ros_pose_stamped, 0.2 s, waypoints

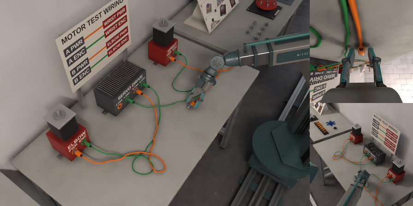R 683 58 22, 48 41 -78, -65 76 0, 37. Base. Camera 920 973 1152, -3 -63 -77, -100 6 0
pose: {position: {x: 0.6834, y: 0.0576, z: 0.0220}, orientation: {x: -0.329, y: 0.884, z: 0.115, w: 0.312}}
gripper: {position: 0.0371}
base: {forward: 0.0000, left: 0.0000, turn_left: 0.000}

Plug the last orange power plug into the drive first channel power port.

pose: {position: {x: 0.6838, y: 0.0574, z: 0.0214}, orientation: {x: -0.329, y: 0.884, z: 0.115, w: 0.312}}
gripper: {position: 0.0001}
